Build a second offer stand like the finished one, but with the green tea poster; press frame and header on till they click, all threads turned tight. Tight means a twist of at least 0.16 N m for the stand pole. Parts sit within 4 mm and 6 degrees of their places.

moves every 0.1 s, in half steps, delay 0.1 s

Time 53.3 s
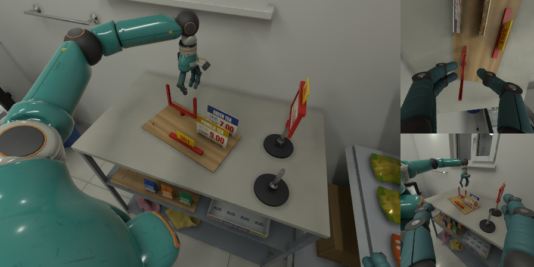C549 R539583252475507597596492525126t500425646i512574647m488574647e525630149 L486621412501600500444500417035t500527645i512475646m488474647e419569382

L463526544500510500500
L483534520500508500500e490504499
L495524506
L499508502502502501500
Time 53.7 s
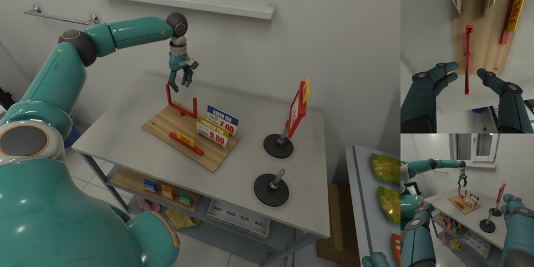C549 R539583253475507597596492525126t500425646i512574647m488574647e525630149 L479627420501600499439500421035t500527645i512475646m488474647e415570382

hold
hold
L501520498495498496500t500496500i500503500m500504500
L498546499492498491500t500495500i500504500m500505500
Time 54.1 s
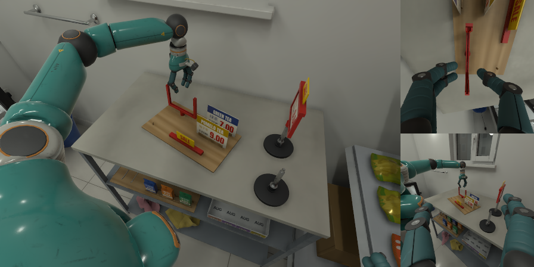C549 R539582252475507597596492525126t500425646i512574647m488574647e526630149 L479628420501600500439500421035t500527645i512475646m488474647e415570382

L497574500489496485500t500499500i500500501m500501500
L497592500487496484500t500491497i500507498m500507498
L498600499492498491500t500499500i500502500m500502500
L501594498t500492498i500506499m500506499
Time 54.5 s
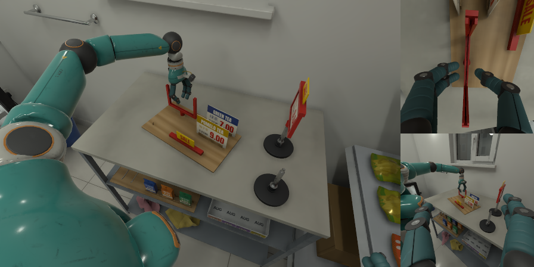C549 R539583253475507597596492525126t500425646i512574647m488574647e525630149 L479645420510599492441500419024t500520644i512479646m488479646e412576383

L500570500t500503501i500498501m500498501
L498546499i500499501m500498501
L498522499
L500508500t500502501
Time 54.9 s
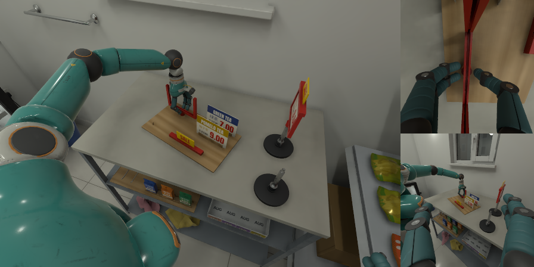C549 R539582252475507597596492525126t500425646i512574647m488574647e526630149 L479659420511599492441500419025t500521645i512479646m488479647e414583383

hold
hold
L500498500498500499500t500496500i500505500m500505500
Lt500495500
Lt500495500i500505500m500506500
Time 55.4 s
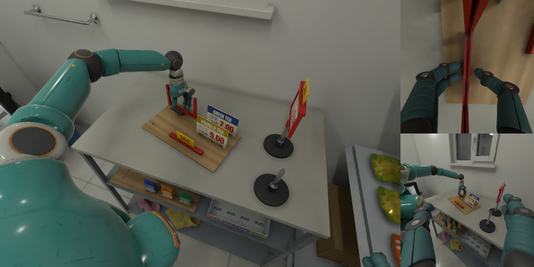C549 R539583252475507597596492525126t500425646i512574647m488574647e526630149 L479659420511599491441500419025t500522646i512480647m488480647e414584383

Lt500495500i500506500m500506500
Lt500495500i500505500m500506500
Lt500495500i500506500m500506500
Lt500499500i500506500m500500499
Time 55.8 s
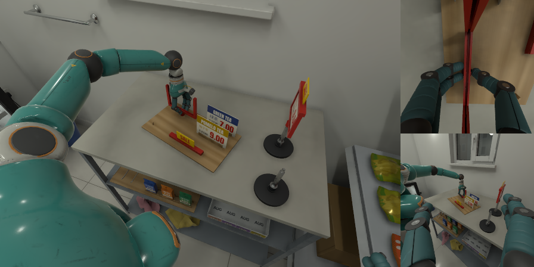C549 R539583252475507597596492525126t500425646i512574647m488574647e525630149 L479659420512599491441500419012t500515646i512486647m488486647e414584383

Lt500494498i500505498m500506498
Lt500494497m500506497
L500492500t500492497i500505497m500508497
L500476500t500492497i500506497m500508497
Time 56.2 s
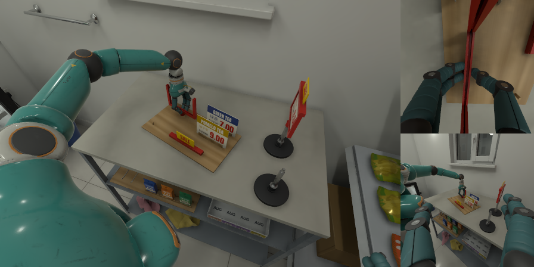C549 R539583252475507597596492525126t500425646i512574647m488574647e525630149 L479659420512599491441500419009t500514646i512488647m488487647e414584383

L501450498t500492497i500507498
L503430497t500491496i500508497m500509497
L509414489t500490496
L520408480
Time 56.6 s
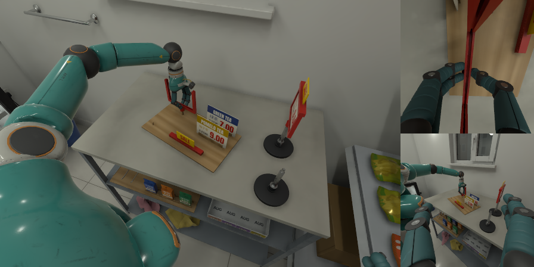C549 R539582252475507597596492525126t500425646i512574647m488574647e526630149 L479649420512599491441500419008t500513645i512489647m488488646e412580383

L533414465t500488495i500509496m500510496e507462498
L544428451502502501500
L556446437502504501500t500487494i500511496m500511496
L562462430501506498500
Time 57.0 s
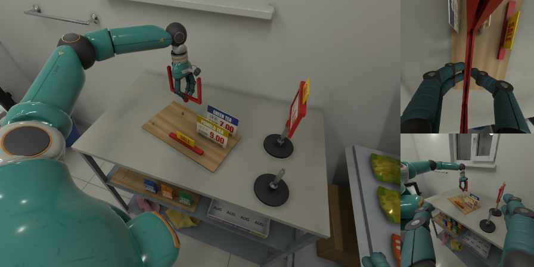C549 R539583253475507597596492525126t500425646i512574647m488574647e526630149 L486631412511599492440500420007t500513645i512489646m488488647e414572382

L566476425501508498500t500485493i500512495m500512495
L566484422501508498500
L567490421500506497500t500484493i500513495m500513495
L567490423500504497500
